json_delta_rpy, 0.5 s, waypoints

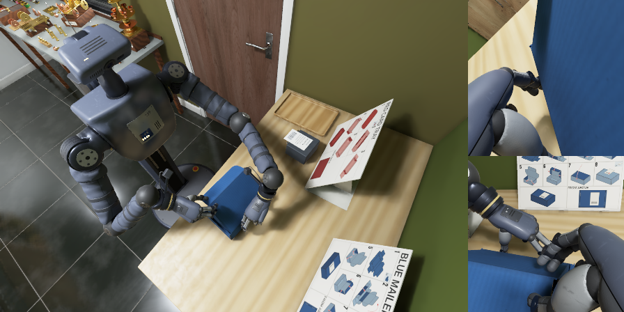R 468 -70 184, 16 65 -74, 99 -14 9, 35, tips 15 22 125, 24 72 125, 6 72 125, -10 40 66, -22 40 59. L 602 13 59, 0 0 -100, 3 100 0, 96, tips 15 12 123, 24 -106 124, 7 -107 125, -10 -40 66, -21 -39 59. Base. Camera 778 -205 969, -39 37 -84, 79 60 -9

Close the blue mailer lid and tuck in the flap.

{"right": {"position": {"x": 1.6, "y": 1.2, "z": -6.0}, "rotation": {"roll": -1.4, "pitch": -10.4, "yaw": -0.4}, "thumb": {"thumb_x": -0.7, "thumb_y": 0.5, "thumb_z": -0.1}, "index": {"index_x": 0.0, "index_y": 0.2, "index_z": 0.0}, "middle": {"middle_x": 0.0, "middle_y": 0.3, "middle_z": 0.0}, "ring": {"ring_x": 0.0, "ring_y": 0.1, "ring_z": -0.2}, "little": {"little_x": 0.2, "little_y": 0.0, "little_z": 0.3}}, "left": {"position": {"x": 1.0, "y": 0.1, "z": 0.1}, "rotation": {"roll": -0.5, "pitch": 0.1, "yaw": 0.3}, "thumb": {"thumb_x": 0.2, "thumb_y": -0.3, "thumb_z": -0.2}, "index": {"index_x": 0.8, "index_y": -0.6, "index_z": -0.2}, "middle": {"middle_x": -0.1, "middle_y": 0.0, "middle_z": -0.4}, "ring": {"ring_x": -0.2, "ring_y": 0.0, "ring_z": -0.5}, "little": {"little_x": 0.3, "little_y": 0.0, "little_z": 0.1}}}
